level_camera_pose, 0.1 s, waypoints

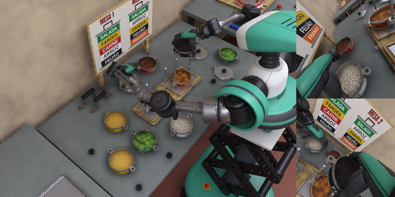R 183 951 1123, -9 99 6, -77 -11 63, 96, tips 16 -10 123, 21 112 120, 4 109 125, -13 107 121, -28 105 102. L -95 1151 1100, 4 100 8, -41 9 -91, 96, tips 15 31 112, 21 -124 112, 4 -125 113, -12 -125 110, -29 -121 89. Base. Camera 1201, 0 76 65, 100 0 0
R546738531491599506423489563096t500500500i500500500m500500500r500500500l500500500 L476788525504600508459509409096t500500500i500500500m500500500r500500500l500500500 B500500500

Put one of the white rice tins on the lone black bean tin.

R546739531492599506423489563092t496508502i499492503m502488501r501494501 L476789525m500499500r500501501
